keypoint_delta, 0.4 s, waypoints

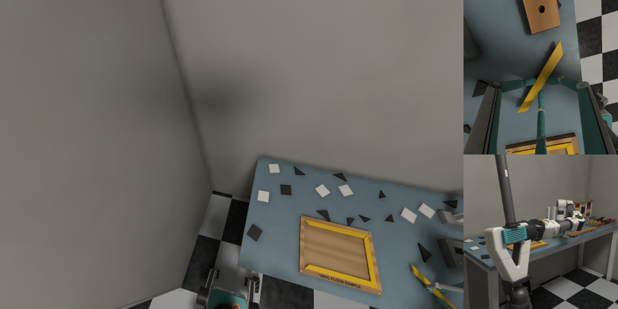R 781 837 -84, 0 100 0, -86 0 -51, 25, tips 0 -19 199, 16 10 199, -15 10 199. Base. Camera 861, -1 83 56, 100 1 0

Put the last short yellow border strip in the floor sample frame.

R428468528482501500520501500t500504499i498498500m501496499 B500500500
